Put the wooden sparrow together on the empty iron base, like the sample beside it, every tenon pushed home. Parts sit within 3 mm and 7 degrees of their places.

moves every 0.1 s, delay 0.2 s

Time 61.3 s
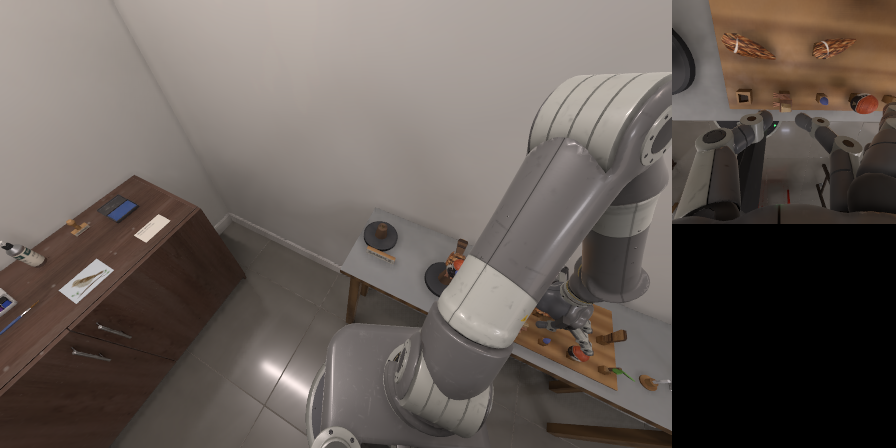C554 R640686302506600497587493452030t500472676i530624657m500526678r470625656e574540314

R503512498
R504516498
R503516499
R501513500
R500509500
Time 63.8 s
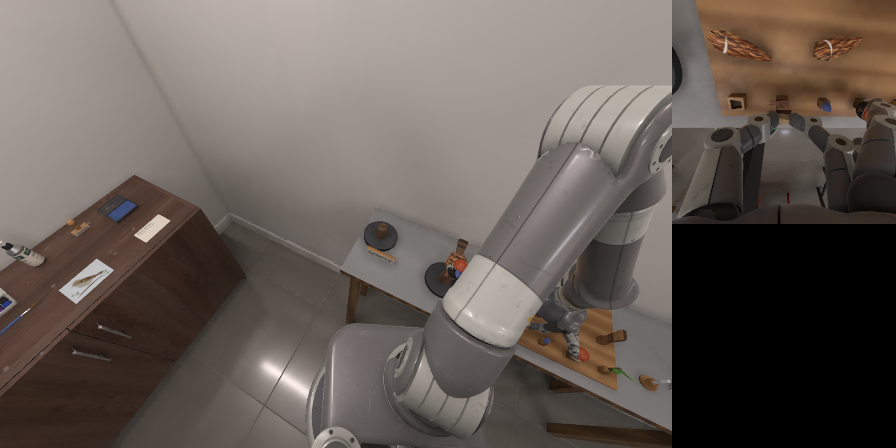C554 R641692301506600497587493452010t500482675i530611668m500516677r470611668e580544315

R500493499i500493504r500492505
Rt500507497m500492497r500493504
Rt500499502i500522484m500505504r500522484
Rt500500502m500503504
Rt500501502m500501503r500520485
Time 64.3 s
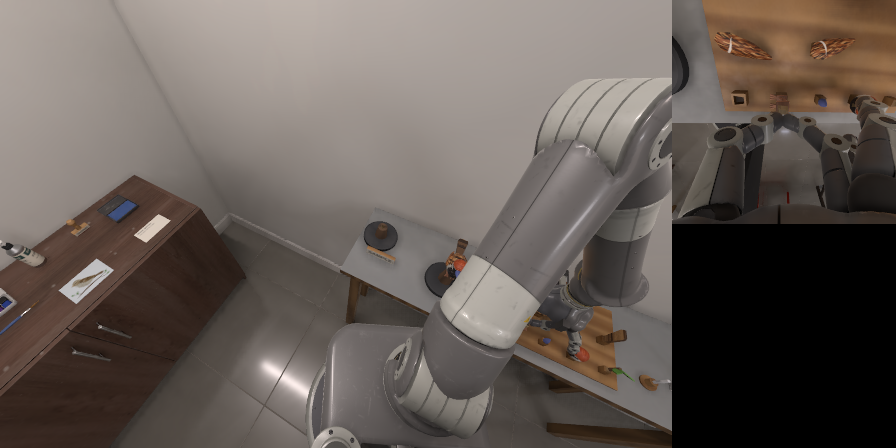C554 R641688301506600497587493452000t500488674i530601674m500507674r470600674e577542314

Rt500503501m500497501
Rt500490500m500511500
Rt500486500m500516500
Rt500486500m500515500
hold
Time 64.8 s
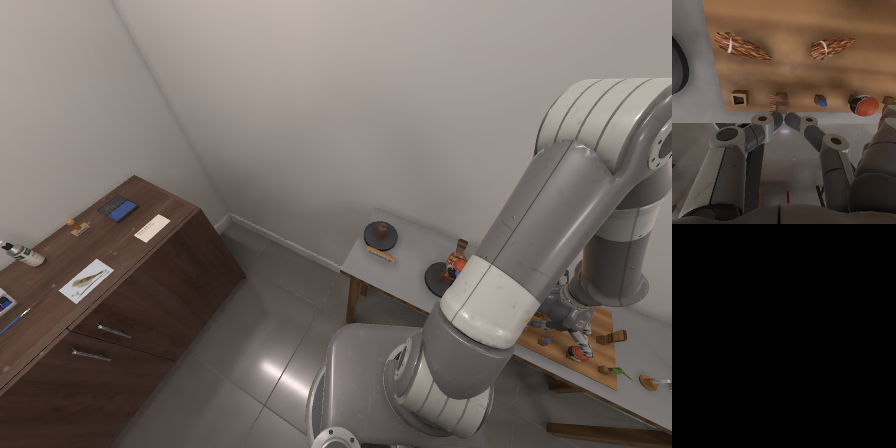C554 R641688301506600497587493452007t500484676i530624657m500514678r470624657e577542314

hold
hold
R500502500
R499507500
R499511500
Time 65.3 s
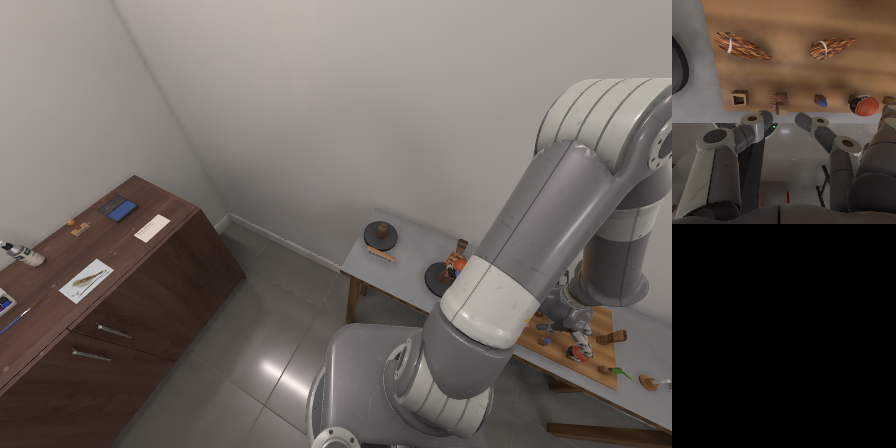C554 R641688301506600497587493452029t500473676i530624657m500526678r470624657e577542314

R500512500
R500510500
R500507500
R500504499
R500502500
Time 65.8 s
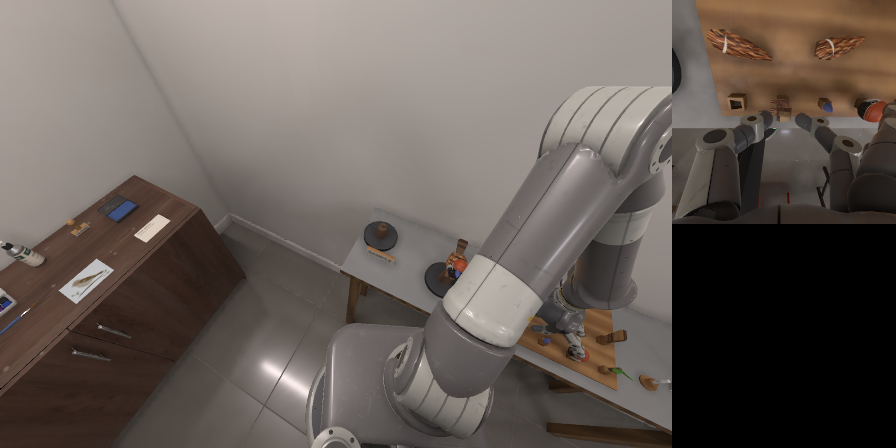C554 R641693301506600497587493452030t500473676i530624657m500526678r470624657e580544315

hold
hold
Rt500506500m500495500
hold
Rt500506500m500495500
Rt500506500m500494500
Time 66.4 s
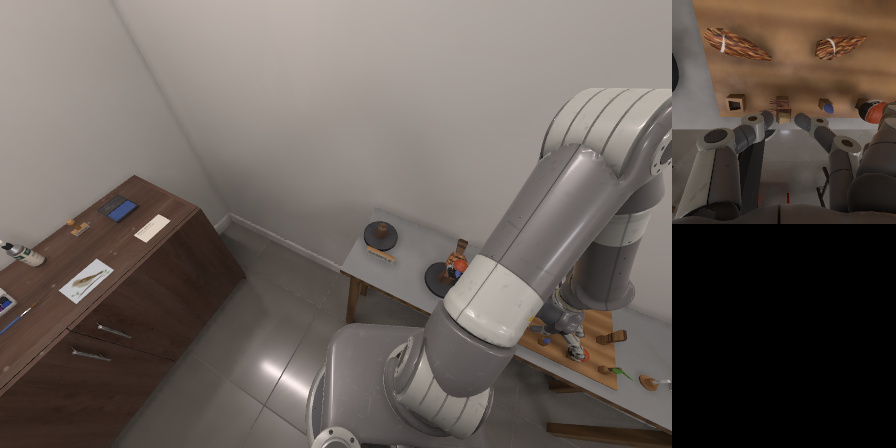C554 R641694301506600497587493452025t500475676i530624657m500523678r470624657e581545315

Rt500506500m500495500
Rt500506500m500494500
Rt500501499m500498499
Rt500505497i500497502m500490496r500497502
Rt500510495i500493506m500483492r500493506
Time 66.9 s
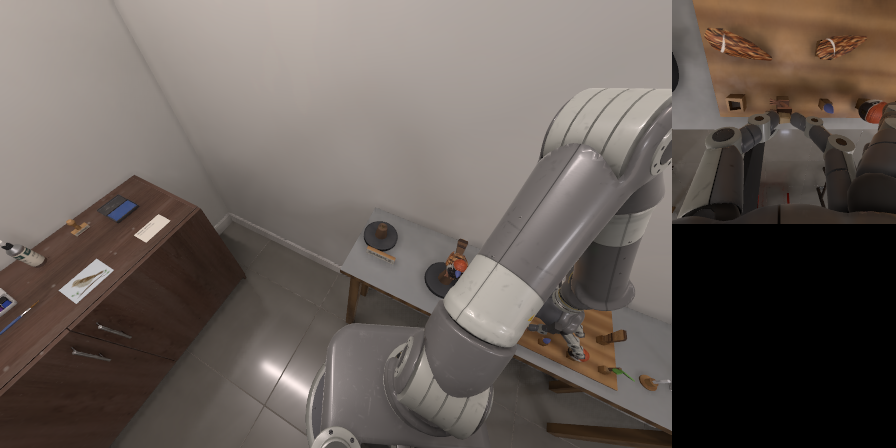C554 R641694301506600497587493452013t500482677i530624657m500518679r470624657e581545315

Rt500514494i500492506m500479491r500492506
R500499500t500513495i500492506r500492506
R500496500i500492506r500492506
R500493500i500492505m500481492r500492505
R500491500i500492505r500492505
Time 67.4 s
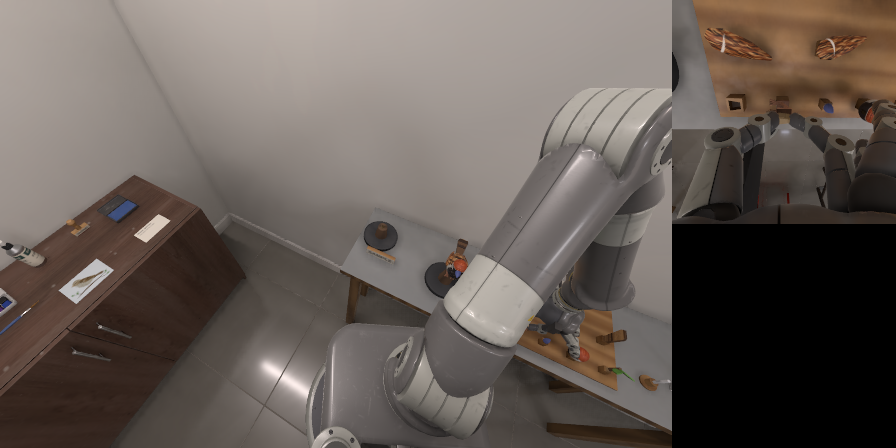C554 R641694301506600497587493452010t500482675i530616664m500516678r470616663e581545315

R500489500i500492505r500492505
R500487500i500492505r500492505
R500490500i500492505r500492504
R500496499i500492504r500492504
Ri500494503r500493503
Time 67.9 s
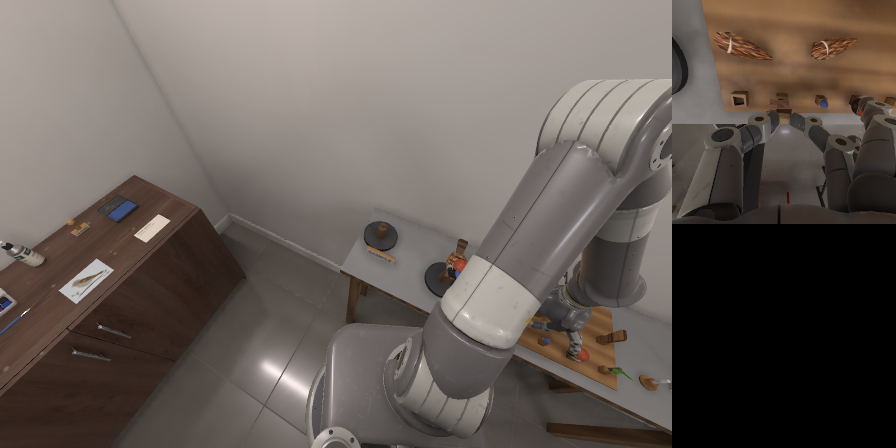C554 R641688301506600497587493452010t500483675i530603672m500516678r470603672e577542314

hold
hold
hold
R499496503500501500500
R496491506500504500500
R491486514501509500500
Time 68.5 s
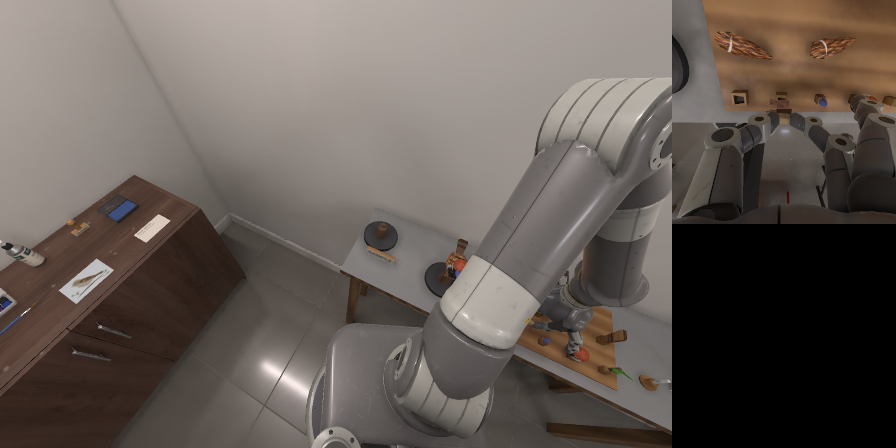C554 R641688301506600497587493452010t500483675i530596676m500516678r470595676e577541313

R486483523502513500500
R481480531502518500500
R477478537503522500500
R474477540503524500500
R474477541502525500500
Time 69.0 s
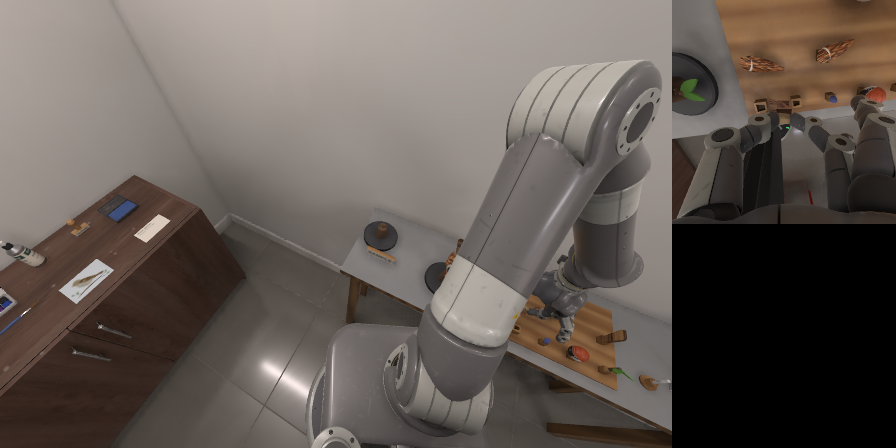C554 R635680311506600499576495435010t500483675i530596676m500516678r470595676e564538316

R473477541502524499500
R472478541502524499500
R470479540502524500500
R467481541502524500500
R464484541501524500500
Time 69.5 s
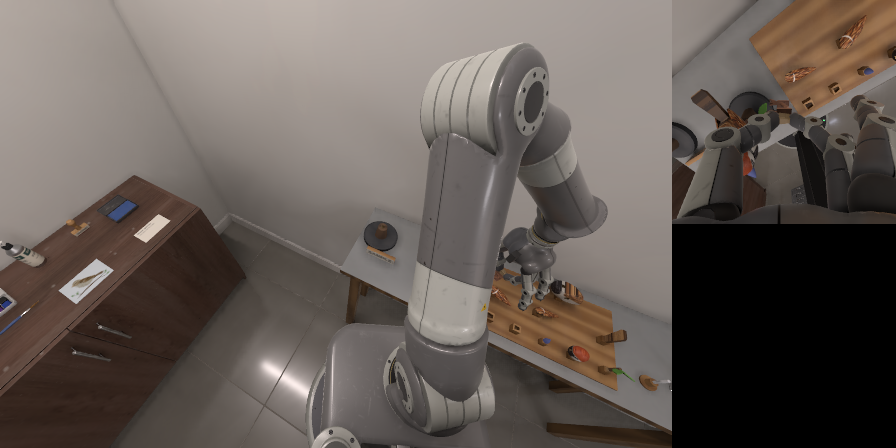C554 R621667333507600501538498408010t500483675i530595676m500516678r470595676e539538319

R461487540500523500500
R458492538499522500500
R456497536498520501500
R454502535498519501500
R453507534499518502500
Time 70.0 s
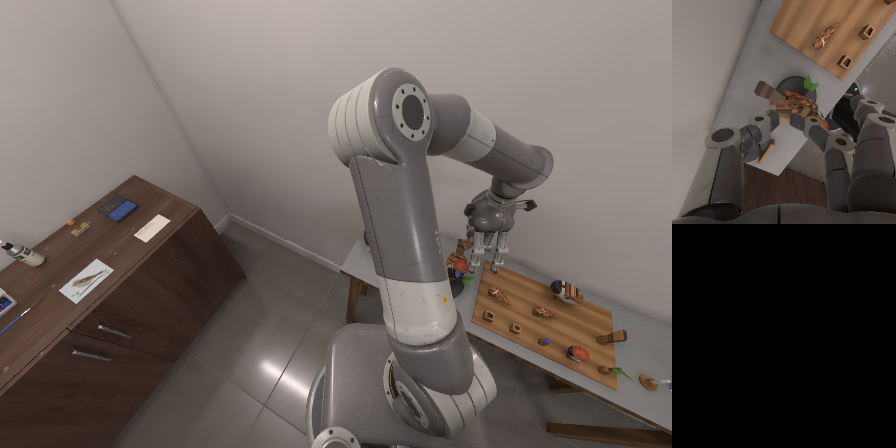C554 R603659352508600499498499400010t500483675i530595676m500516678r470595676e513546322

R451511533500516502500
R451513532500515502500
R452516530500515503500
R452519530500514503500
R454520528500513503500
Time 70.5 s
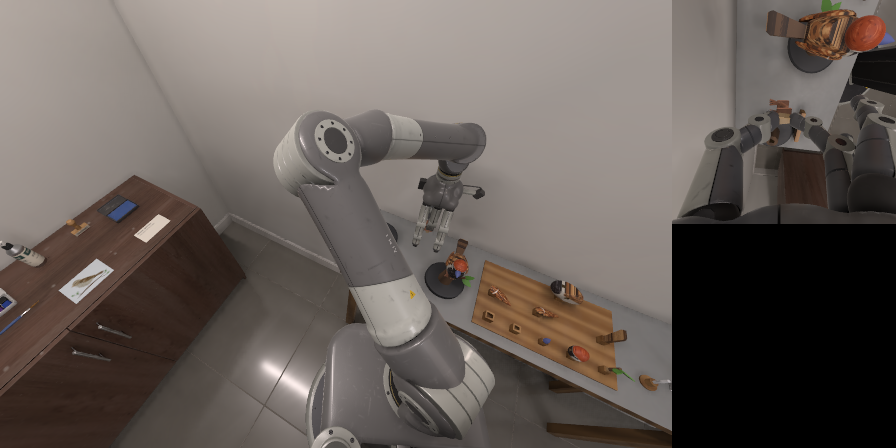C554 R574662373505600494462497408010t500483675i530595676m500516678r470595676e493561324

R456521526500512503500
R465520521501510502500
R475518515501507502500
R486515508501504502500
R495514503
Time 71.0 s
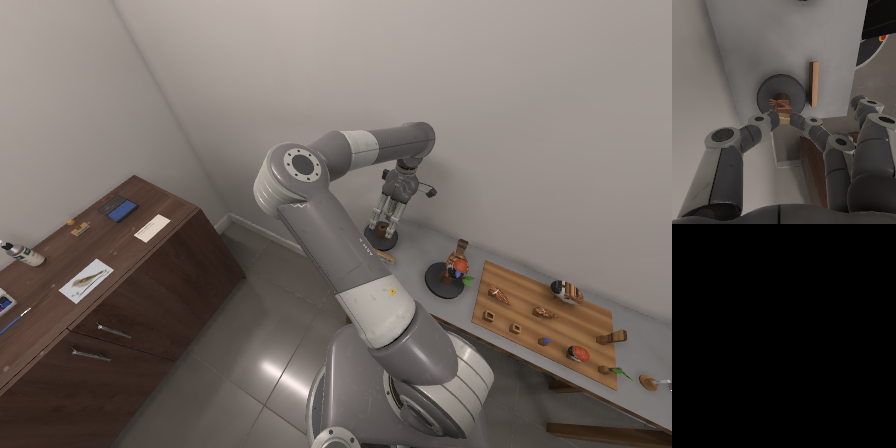C554 R550673387499600494440494420010t500483675i530595676m500516678r470595676e483575326

R500510501
hold
hold
hold
hold
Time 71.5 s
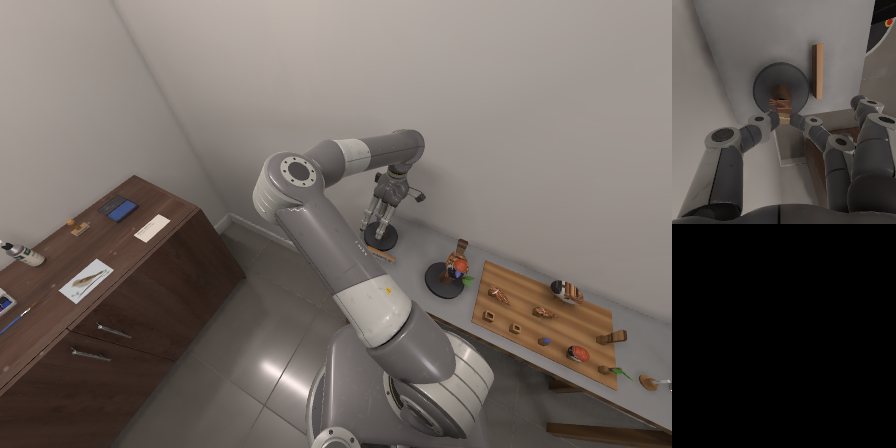C554 R546679390497600494438494422010t500483675i530595676m500516678r470595676e482579327

R500502499
R500504498501500500500
R501505498
R501505499
R500505500
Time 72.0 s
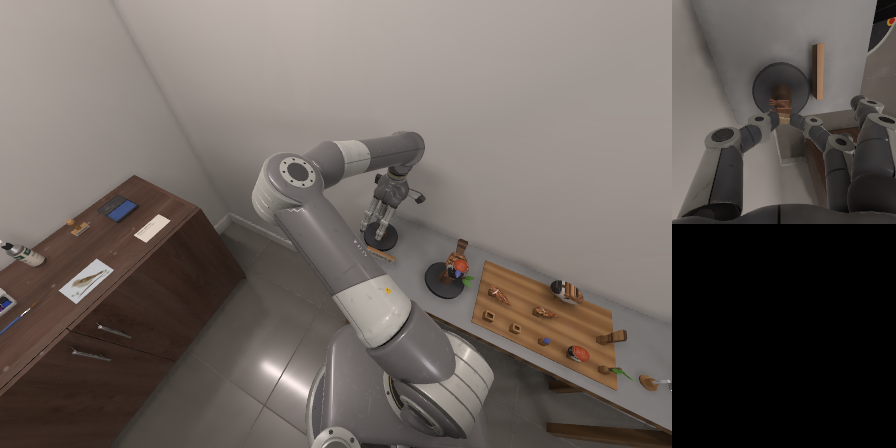C554 R546680389497600495438495422010t500483675i530595676m500516678r470595676e481579327

R500505500
R500505500
R500506500
R500506500
R500505500
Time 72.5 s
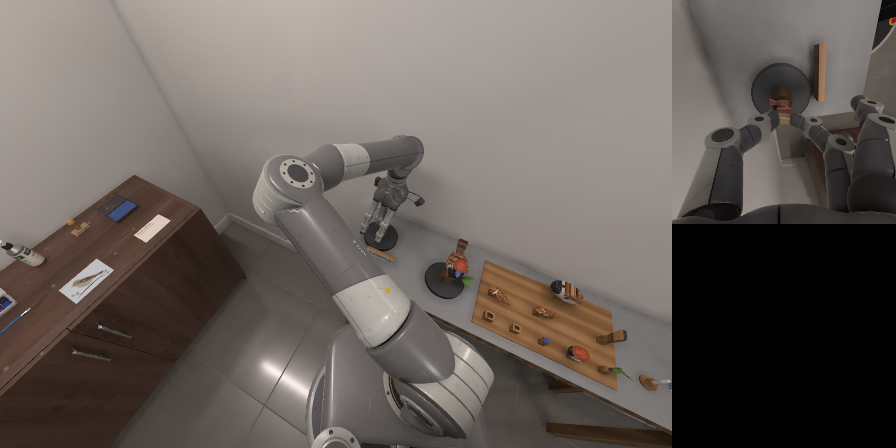C554 R546683389497600495438495422010t500483675i530595676m500516678r470595676e481581328

R500503500
hold
hold
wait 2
R500500499
hold
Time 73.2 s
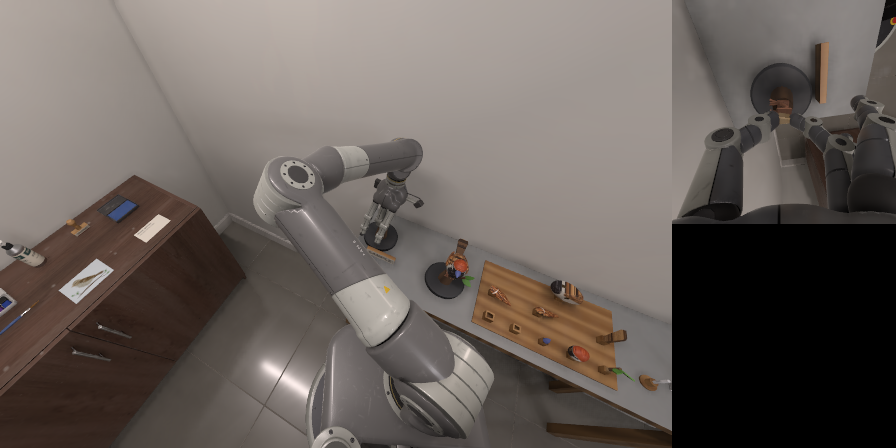C554 R546685389497600495438495422010t500483675i530595676m500516678r470595676e481582328

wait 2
Rt500506498m500490497
Rt500500501m500499500
Rt500498500m500501500
Rt500497500m500503500
Rt500497499m500503499
Rt500493500i500508496m500506500r500509496
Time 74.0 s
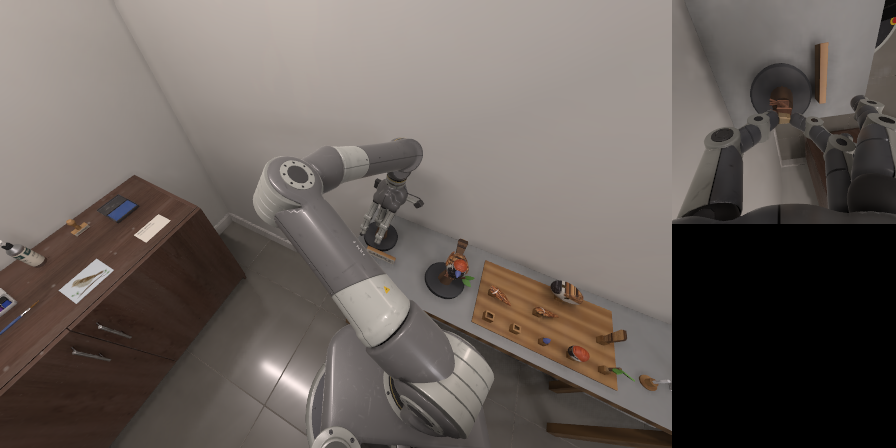C554 R546684389497600495438495422014t500481676i530595676m500518678r470595676e481582328

Ri500517491r500519490
Ri500517490r500518490
Ri500515490r500516489
Ri500511491r500512491
R500495500i500510492r500509493
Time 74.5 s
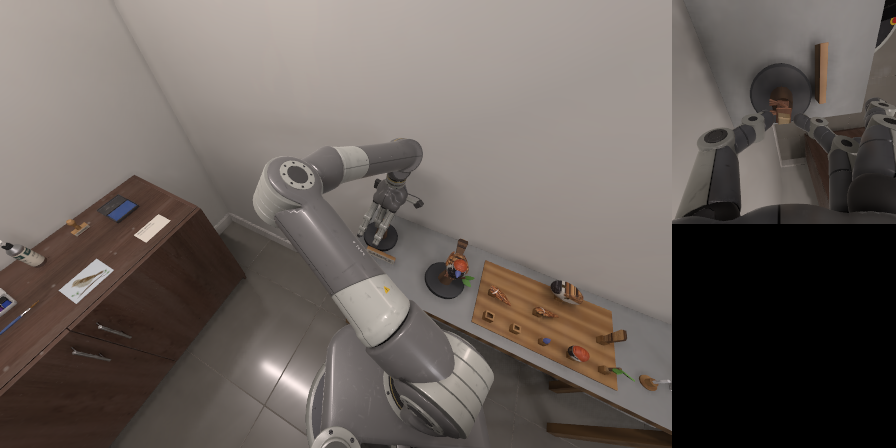C554 R546685389497600495438495422026t500474676i530610669m500524678r470611668e481582328

R501487500i500507494r500506495
R503480500t500492500m500508500
R506478498499501501500t500485500m500516500
R514478492498501502500i500501499m500514500
R526480484496501504500
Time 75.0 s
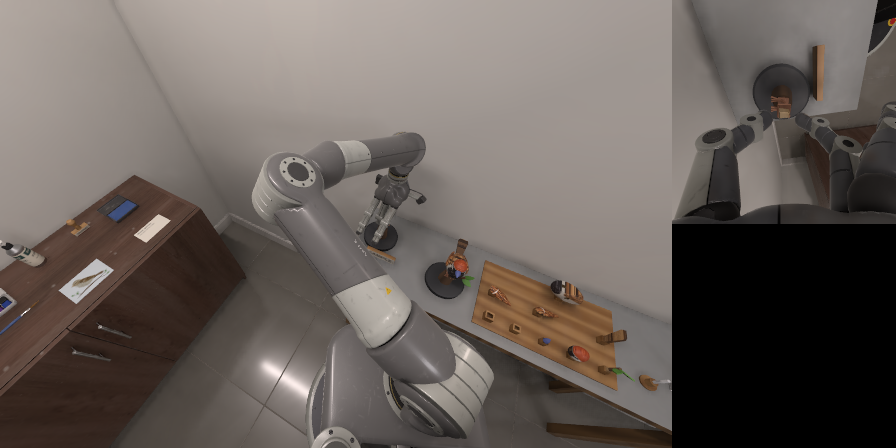C554 R547678389497600495438495422035t500470676i530624658m500528678r470624657e481579327

R537482477495502505500
R546484472495502506500
R549487469495502507500
R550490469495502506500
R550492470496502506500
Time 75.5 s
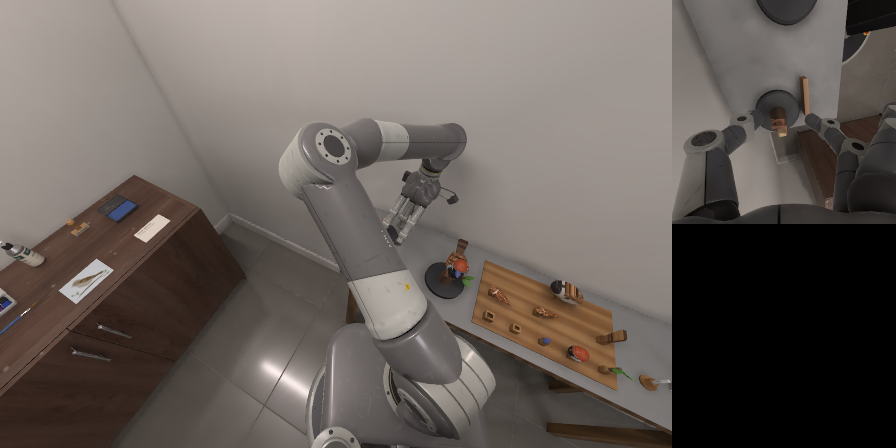C554 R565668377488599489436484425057t500459676i530625657m500540678r470624657e495568330

R550494470497502506500
R552496470498501505500
R552497471499501504500
R552498473501501504500
R553501474502500504500
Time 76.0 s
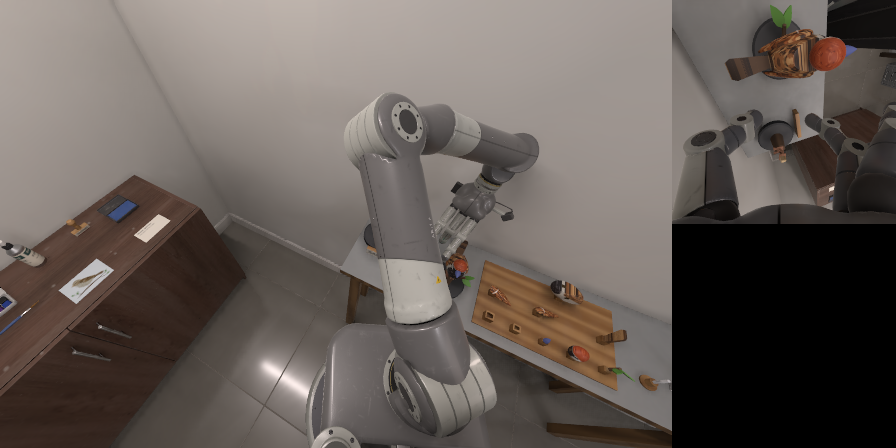C554 R592665360477596484437473427058t500459676i530625657m500540678r470624657e521561338

R555503475503499503500
R555506476504499502500
R554508478505499501500
R555509479506498500500
R556510480506498499500
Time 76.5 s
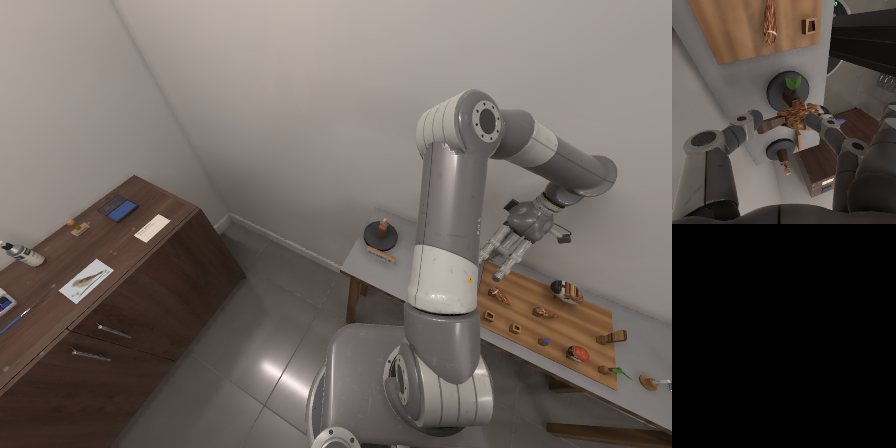C554 R622666346470595489439472425058t500459676i530625657m500540678r470624657e550561341

R556511480506498499500
R556512481507497498500
R556513481508497498500
R556514482508497497500
R557515482508496496500
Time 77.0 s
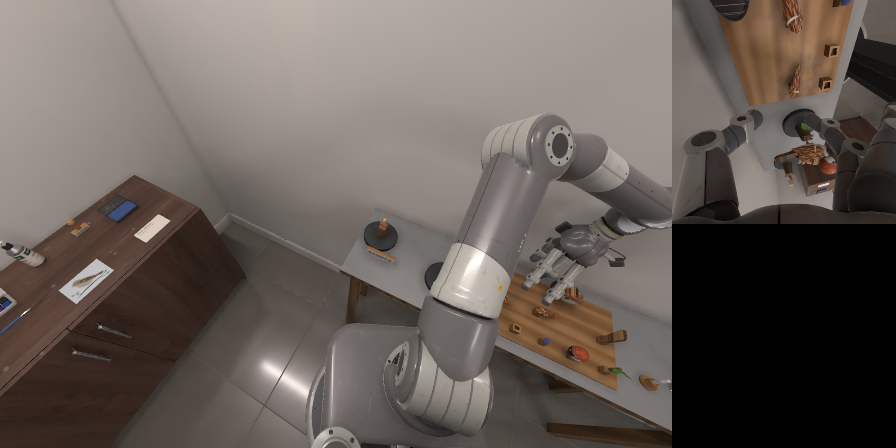C554 R653672335470596498444481420058t500459676i530625657m500540678r470624657e579568337

R555516483508496496500
R553516485508496495500
R545515488507496495500
R534514491506497496500
R521512496504499496500
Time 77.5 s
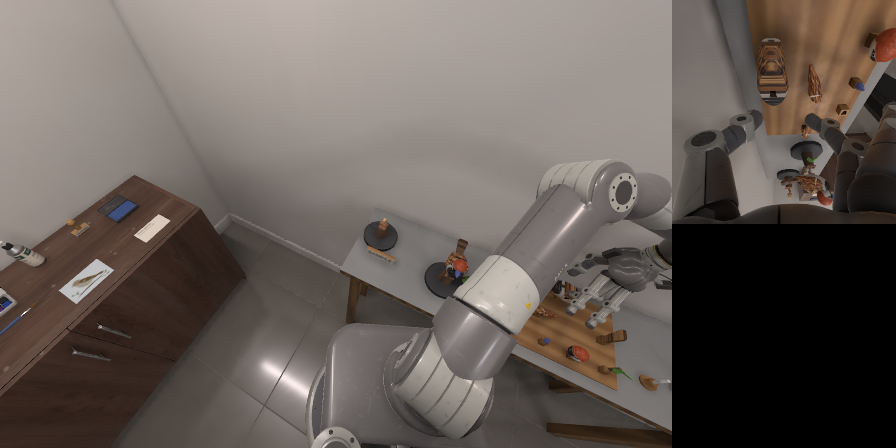C554 R683681326475596509450495414058t500459676i530625657m500540678r470624657e606579325

R508512500502500497500
R500509503
hold
hold
hold
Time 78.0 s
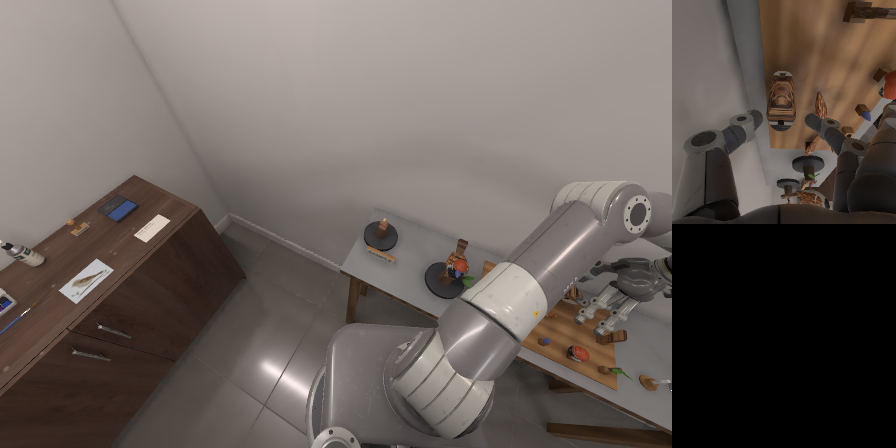C554 R691687324478597513452501413058t500459676i530625657m500540678r470624657e614585319

hold
R499510502
R498519504
R496522504e500513506
R496519503e499511506
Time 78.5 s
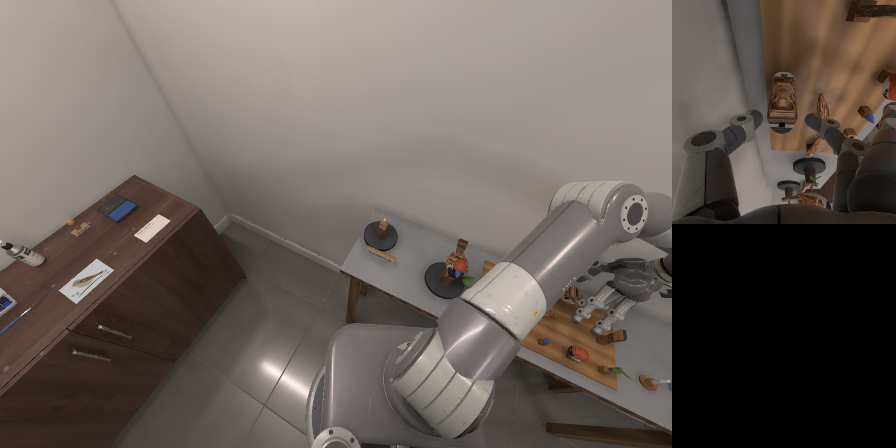C554 R690690325478597514451501413058t500459676i530625657m500540678r470624657e614586320

R496514502e501507503
R498508501e500504502
R499504500
hold
hold
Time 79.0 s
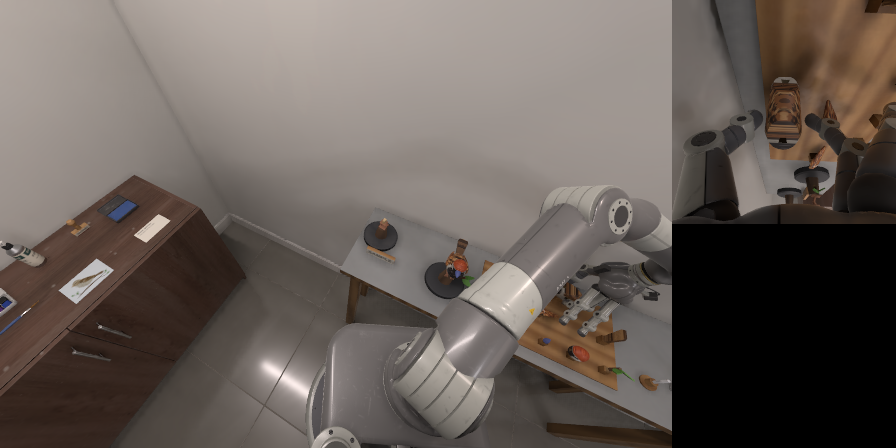C554 R689698326478597513451501413058t500459676i530625657m500540678r470624657e614591322

Rt500504500m500496500
Rt500505500m500495500
Rt500505500m500495500
Rt500505500m500495500
Rt500505500m500495500
Rt500506500m500495500
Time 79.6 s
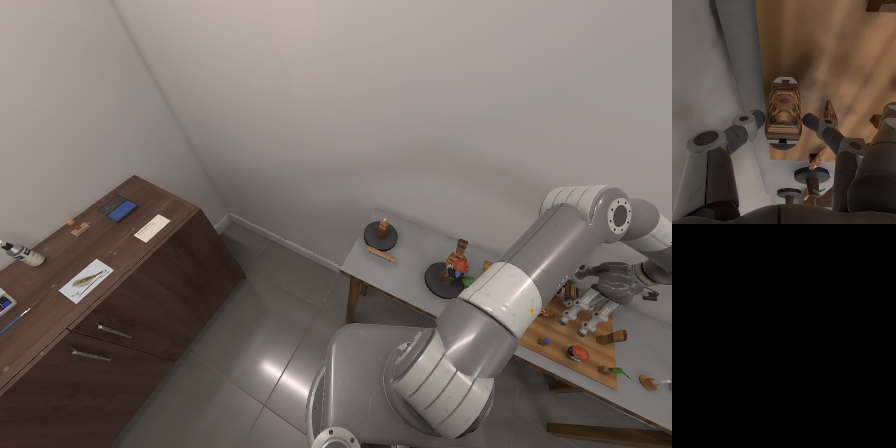C554 R689698326478597513451501413050t500462676i530625657m500535678r470624657e613591322

Rt500501500m500498500
Rt500505498i500497503m500491497r500497502
Rt500510497i500493506m500483495r500493506
Rt500514496i500493506m500478493r500492506
Ri500492506m500480494r500492506
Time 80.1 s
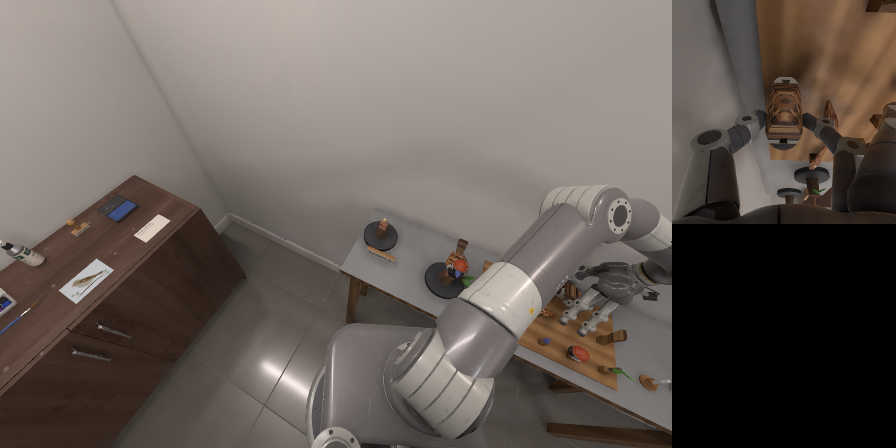C554 R689698326478597513451501413043t500466676i530624657m500532678r470624658e613591322

R500497500t500514496i500492506m500479494r500492506
R500494500i500492506r500492505
R500491500i500492505r500492505
R500489500i500492505r500492505
R500488500i500493504r500492505
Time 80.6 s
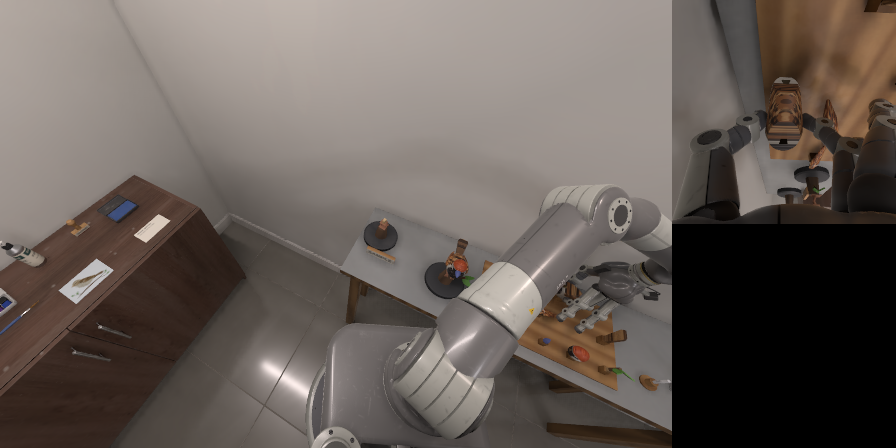C554 R689697326478597513451501413040t500467675i530612667m500531678r470611667e613591322

R500488500i500492504r500492504
R500492500r500491504
Ri500494503r500493503
Ri500494502
hold
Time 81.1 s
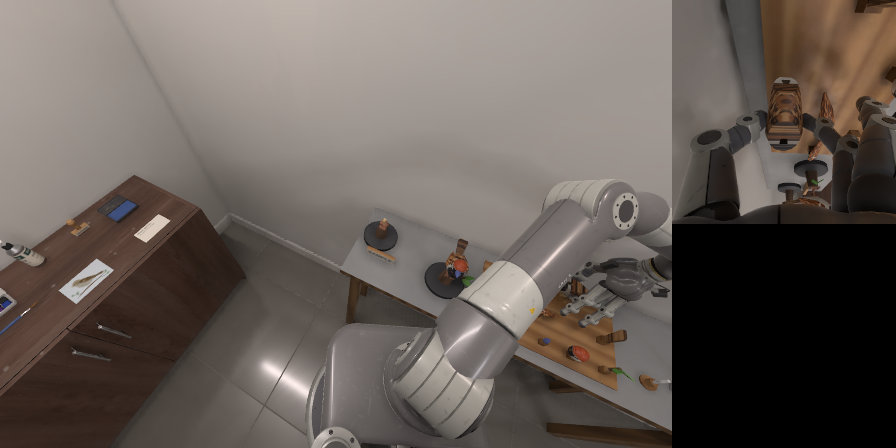C554 R689691326479597514451501413040t500467675i530600674m500531678r470599674e612587322

R499499500501499500500
R496496501501498500500
R492492503502496501500
R483489507505490501500
R473487511507483501500
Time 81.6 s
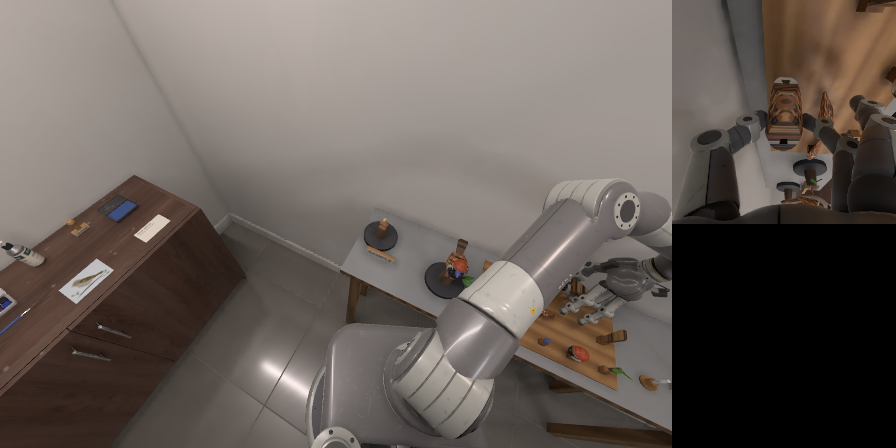C554 R688691326478597514453502412040t500467675i530594676m500531678r470595676e612586322

R462485517510478500500
R455483520512475500500
R452481521513473500500
R451481521513472499500
R450481521513473499500
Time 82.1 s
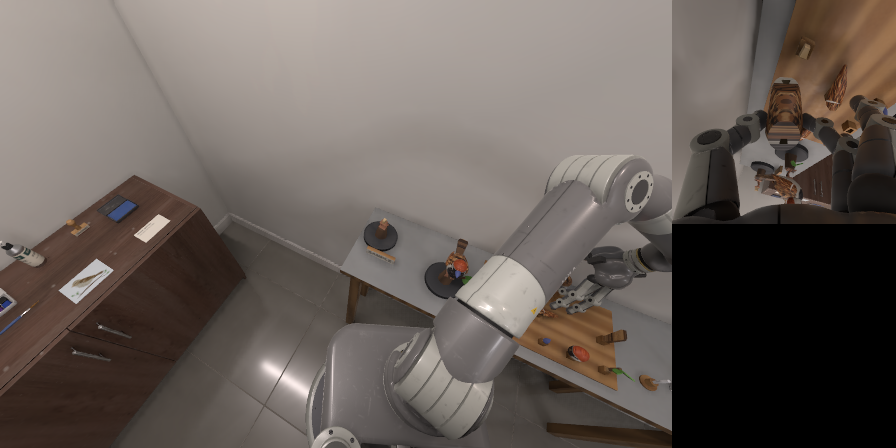C554 R672683334472594521484517403040t500467675i530594676m500531678r470595676e604572322

R449482520513473499500
R449483518512472498500
R449483518512472497500
R449484518512472496500
R448485518512472496500
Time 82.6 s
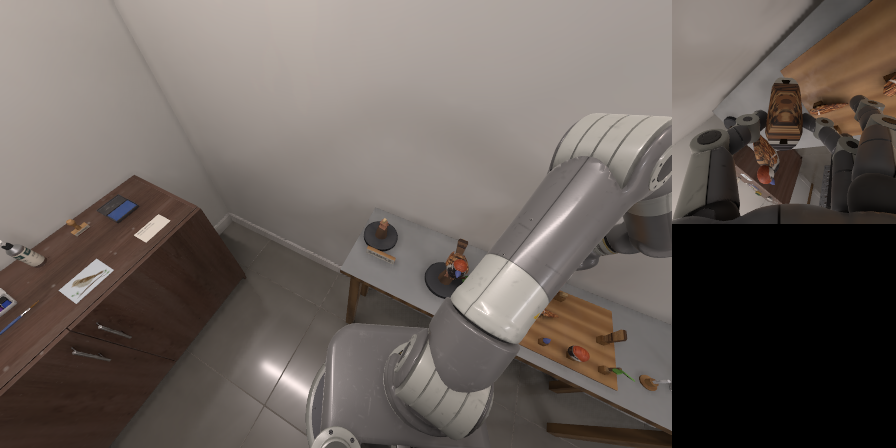C554 R644674345464589526535539415040t500467675i530594676m500531678r470595676e590553317

R449487516511471496500
R450488515511470495500
R450490514511470495500
R450492513510469494500
R452494511509468493500
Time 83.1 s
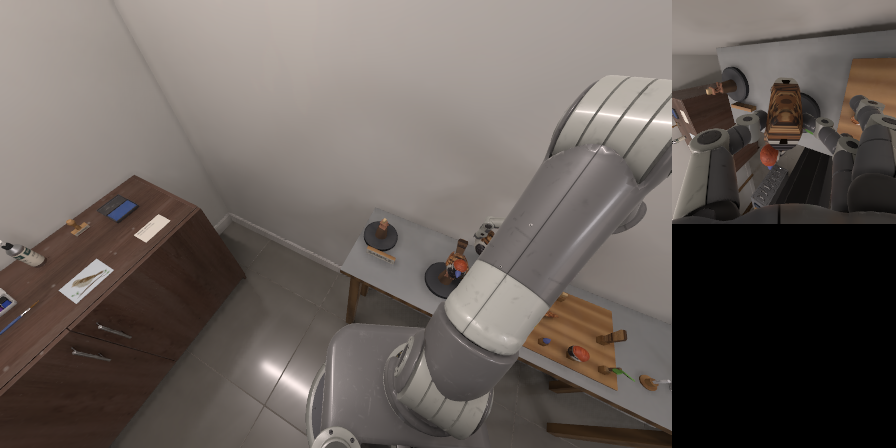C554 R615666355458587525576548457040t500467675i530594676m500531678r470595676e577539310

R454496509509467492500
R457498508508466492500
R459500507507465492500
R462501507507465491500
R465502506507465491500
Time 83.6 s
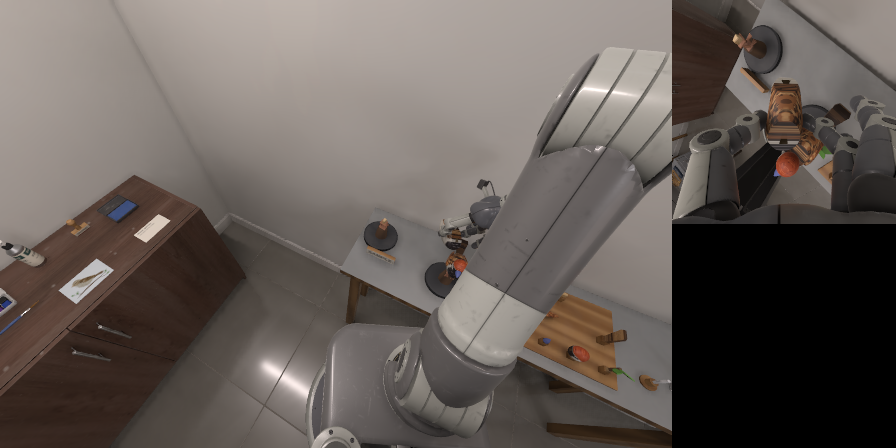C554 R589663360459590514590538520040t500467675i530594676m500531678r470595676e565532304

R468503507507465491500
R470504508506465490500
R472504510506464489500
R474504512506464489500
R476505513506464489500
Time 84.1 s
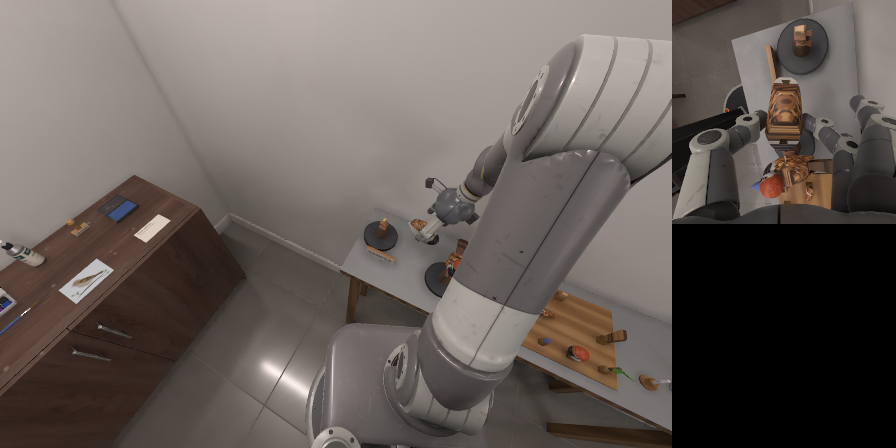C554 R570665364471596502561517578040t500467675i530594676m500531678r470595676e556529302

R478505515507464489500
R479504518507465489500
R480503519507465488500
R481504521507464488500e482502505
R482504523507464488500
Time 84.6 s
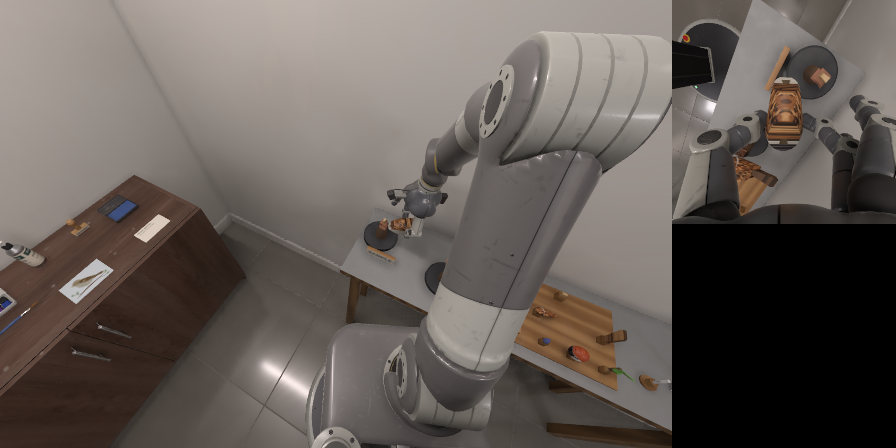C554 R558668372492600501498499600040t500467675i530594676m500531678r470595676e548529304

R483503525507466488500
R484503524506468489500
R487503519505474491500
R490504514504481494500
R495508508503490497500
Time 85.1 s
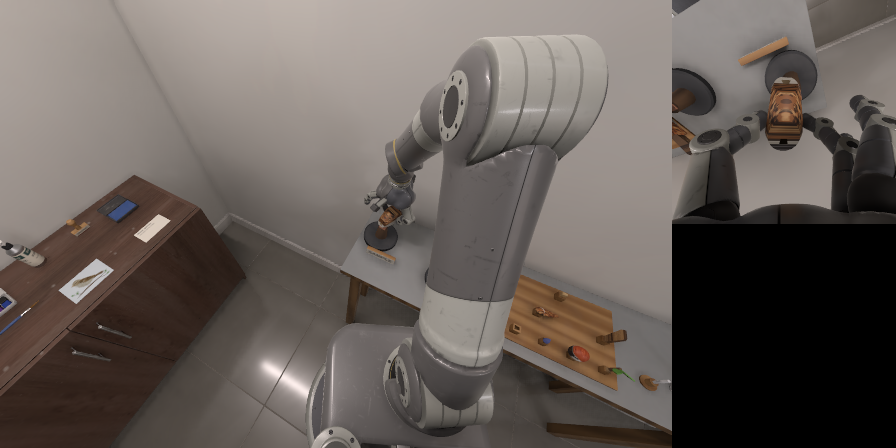C554 R549670385510599514435496576040t500467675i530594676m500531678r470595676e540530308

R499511503502497499500
R500508500
R500502499500500500500
hold
hold
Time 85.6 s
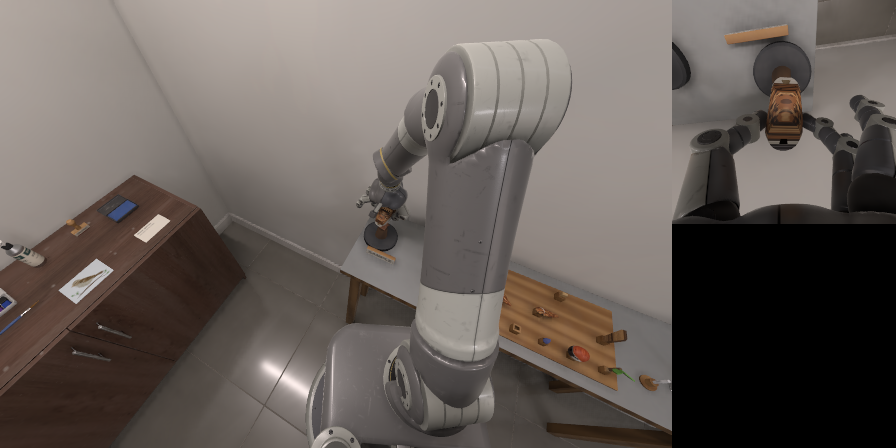C554 R546674390513597520422497562040t500467675i530594676m500531678r470595676e538532311

R501502500
R501504499501500500500
R501505499
R500504500
R500504500
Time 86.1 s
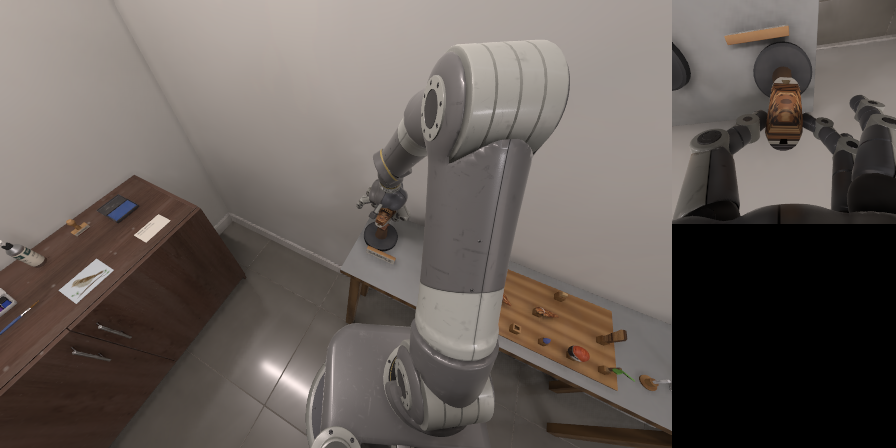C554 R546675389513597521422497562040t500467675i530594676m500531678r470595676e537533311

R500505500
R500506500
R500506500
R500505500500499500500
R500504500
